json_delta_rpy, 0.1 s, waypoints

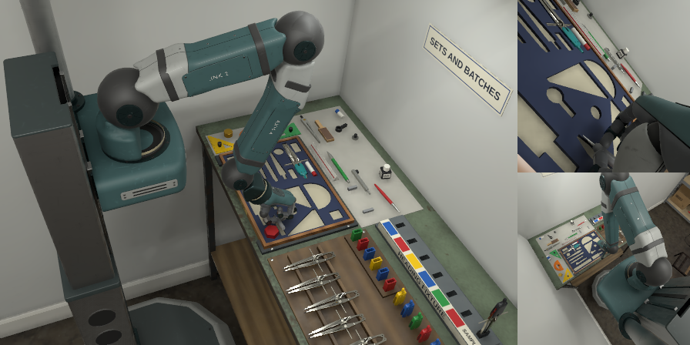R 381 -49 843, 0 -14 -99, 100 0 0, 0, tips 18 35 106, 19 55 108, 7 45 63. Base. Camera -33 -840 1893, 29 66 -70, 93 -38 3

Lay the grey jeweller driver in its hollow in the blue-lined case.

{"arm": {"position": {"x": 0.7, "y": -0.2, "z": -3.0}, "rotation": {"roll": -0.4, "pitch": -0.2, "yaw": 0.2}, "grip": 0.06, "thumb": {"thumb_x": 0.0, "thumb_y": -4.7, "thumb_z": 0.0}, "index": {"index_x": -0.5, "index_y": 4.3, "index_z": 0.1}, "middle": {"middle_x": 0.0, "middle_y": 0.0, "middle_z": -0.1}}, "base": {"forward": -0.1, "left": 0.0, "turn_left": 0.0}}
